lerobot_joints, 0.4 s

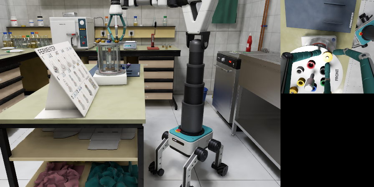R joints 88 65 -83 106 -90 95 105, 460 -288 1081, 0 0 -100, -43 90 0, 37, tips 0 -25 199, 21 12 199, -21 13 199. Torso joints 456. Base. Camera 1223 870 1157, -61 -74 -30, -77 64 0
{"j1.pos": 87.8, "j2.pos": 65.5, "j3.pos": -82.6, "j4.pos": 106.0, "j5.pos": -89.6, "j6.pos": 95.2, "j7.pos": 105.2, "grip.pos": 21, "thumb_x.pos": 0.0, "thumb_y.pos": -25.0, "thumb_z.pos": 199.4, "index_x.pos": 21.5, "index_y.pos": 11.9, "index_z.pos": 199.1, "middle_x.pos": -20.9, "middle_y.pos": 12.6, "middle_z.pos": 199.3, "t1.pos": 455.6, "forward.pos": 0.0, "left.pos": 0.0, "turn_left.pos": 0.0}

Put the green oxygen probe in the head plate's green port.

{"j1.pos": 91.4, "j2.pos": 66.3, "j3.pos": -84.1, "j4.pos": 105.9, "j5.pos": -87.9, "j6.pos": 96.6, "j7.pos": 104.2, "grip.pos": 18, "thumb_x.pos": 0.0, "thumb_y.pos": -21.0, "thumb_z.pos": 198.4, "index_x.pos": 16.5, "index_y.pos": 9.9, "index_z.pos": 198.1, "middle_x.pos": -16.4, "middle_y.pos": 9.5, "middle_z.pos": 198.3, "t1.pos": 454.5, "forward.pos": 0.0, "left.pos": -0.1, "turn_left.pos": 0.0}
